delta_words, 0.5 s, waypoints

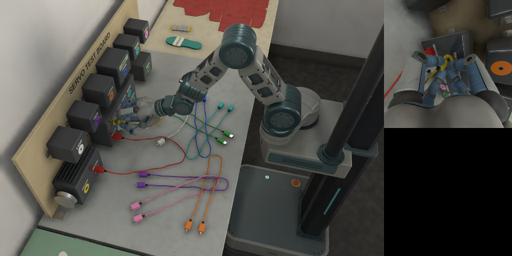R -242 995 893, -86 49 14, -10 -43 90, 13, tips 0 -23 155, 9 0 150, 0 9 150, -15 0 152. Base. Camera 1932, 1 76 65, 100 -1 0

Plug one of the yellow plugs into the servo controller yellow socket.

R left 6 up 1 away 3 tipaway 0 close 13t500532479i467500470m500467470r538499467 B500500500
